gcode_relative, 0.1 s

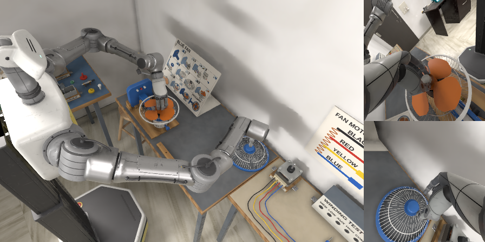R 834 -325 933, 0 0 -100, 92 39 0, 36, tips 13 15 134, 17 86 135, 7 47 80, -11 43 71. L 545 98 978, 1 0 -100, 29 96 0, 22, tips 16 -32 134, 25 -70 135, 6 -70 135, -11 -65 131. Base. Camera 122 -718 1959, 36 52 -77, 83 -56 1

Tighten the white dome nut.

T1 G91 G1 X0.0 Y0.0 Z0.0 A0.0 B0.0 C0.0 S35.7
T2 G91 G1 X0.0 Y0.0 Z0.0 A-0.4 B0.0 C-11.6 S6.9
